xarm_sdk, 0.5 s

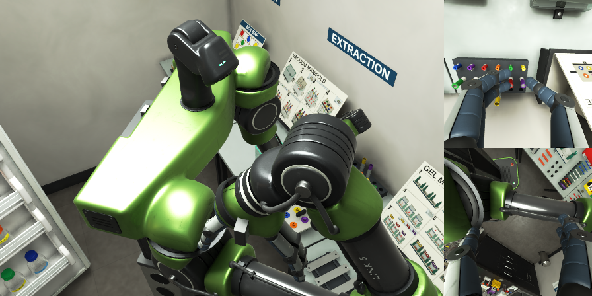R 210 -267 1637, 0 0 -100, 100 0 0, 126, tips 0 -75 146, 12 74 147, -12 74 147. L 328 652 979, -5 5 -100, -64 77 7, 23, tips 0 21 146, 12 -19 147, -12 -19 146. Base. Camera 290 -540 2148, -26 66 -71, 95 30 -7
right.set_servo_cartesian([209.9, -267.3, 1636.6, -179.9, 0.0, 90.0])
right.set_gripper_position(850)
right.move_thumb(0.0, -74.8, 145.6)
right.move_index(11.5, 73.6, 146.7)
right.move_middle(-11.5, 73.6, 146.7)
left.set_servo_cartesian([328.0, 651.8, 978.9, 175.9, -0.4, -140.3])
left.set_gripper_position(154)
left.move_thumb(0.0, 20.6, 145.5)
left.move_index(11.5, -19.4, 146.6)
left.move_middle(-11.5, -19.3, 146.4)
base.move(0.0, 0.0, 0.0)

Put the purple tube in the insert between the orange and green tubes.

right.set_servo_cartesian([209.8, -267.0, 1636.7, -179.9, 0.0, 90.0])
left.set_servo_cartesian([461.5, 663.0, 958.2, 180.2, 0.2, -155.9])
left.set_gripper_position(152)
left.move_thumb(0.0, 20.3, 145.5)
left.move_index(11.5, -19.3, 146.6)
left.move_middle(-11.5, -19.8, 146.8)
